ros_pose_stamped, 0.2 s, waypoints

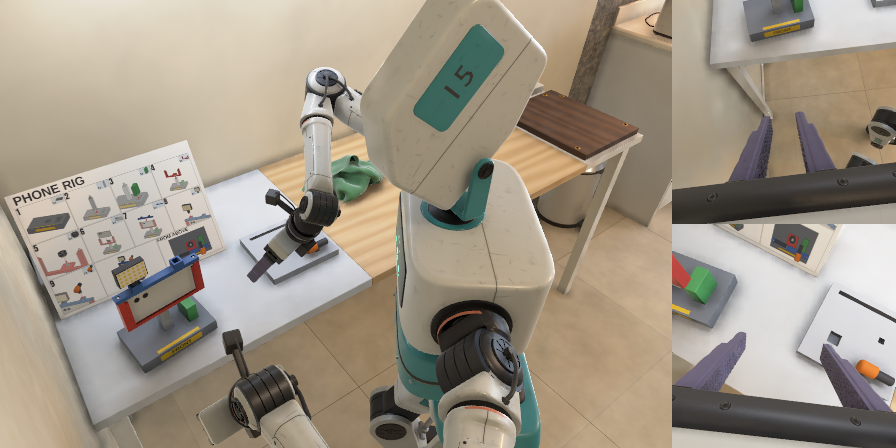R 417 -188 120, 48 -28 -83, -50 -86 0, 102. L 417 212 169, 36 -42 -84, -76 -65 0, 33. Base. Camera 223 667 954, 4 -77 -64, -100 -5 0
right_pose: {position: {x: 0.4175, y: -0.1876, z: 0.1197}, orientation: {x: 0.925, y: -0.249, z: 0.279, w: 0.074}}
right_gripper: {position: 0.1018}
left_pose: {position: {x: 0.4175, y: 0.2116, z: 0.1686}, orientation: {x: 0.871, y: -0.400, z: 0.259, w: 0.120}}
left_gripper: {position: 0.0327}
base: {forward: 0.0000, left: 0.0000, turn_left: 0.000}

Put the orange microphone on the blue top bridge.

right_pose: {position: {x: 0.4176, y: -0.1883, z: 0.1197}, orientation: {x: 0.925, y: -0.249, z: 0.279, w: 0.074}}
left_pose: {position: {x: 0.4181, y: 0.2107, z: 0.1686}, orientation: {x: 0.871, y: -0.400, z: 0.259, w: 0.119}}
base: {forward: 0.0000, left: 0.0000, turn_left: -0.101}
